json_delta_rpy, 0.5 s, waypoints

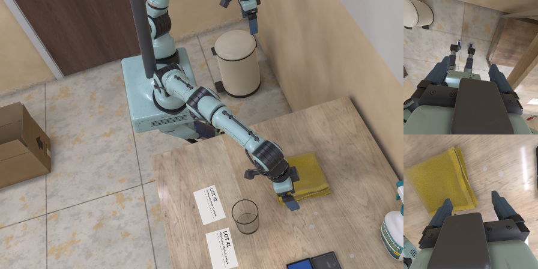R 205 -737 69, 24 -4 -97, -18 -98 0, 94. L 292 -58 167, 0 0 -100, 0 -100 0, 94. Camera 19 -1342 1267, -2 61 -79, 95 -23 -19

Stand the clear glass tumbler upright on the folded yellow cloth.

{"right": {"position": {"x": -77.4, "y": -1.6, "z": 65.9}, "rotation": {"roll": -1.0, "pitch": -2.6, "yaw": -19.4}}, "left": {"position": {"x": 0.0, "y": 0.1, "z": 0.0}}}
